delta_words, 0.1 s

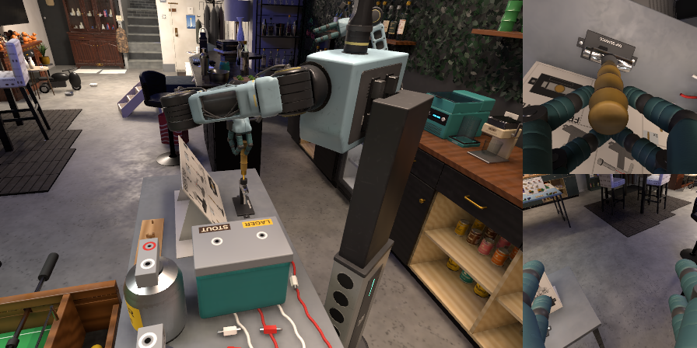R 251 97 1402, -90 35 25, 29 7 95, 112, tips 19 -66 131, 19 66 131, -19 66 131, -19 -66 131. L -61 471 1016, 0 100 0, 54 0 -84, 21, tips 19 17 131, 19 -19 131, -19 -4 127, -19 7 127. Base. Camera 735, 2 49 87, 100 -4 0

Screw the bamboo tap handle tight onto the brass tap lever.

R away 1 L left 3 away 12 cw 36 close 15t500485494i500524491m500509496r500491496 B500500500
